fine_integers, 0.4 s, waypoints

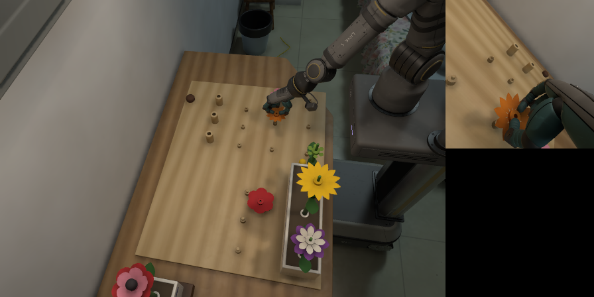R 417 90 66, 0 0 -100, 100 -1 0, 7, tips 15 25 91, 15 51 92, 5 37 54. Base. Camera 415 735 878, 16 -51 -85, -98 -18 -7
41722,9021,6614,22310,22093,-11,667,1467,2482,9093,1513,5090,9187,547,3727,5372,0,0,0

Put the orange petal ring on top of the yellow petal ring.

41615,9611,8014,22223,22191,-34,0,1482,2983,8918,1594,4612,8972,547,3748,5329,-2,-21,0
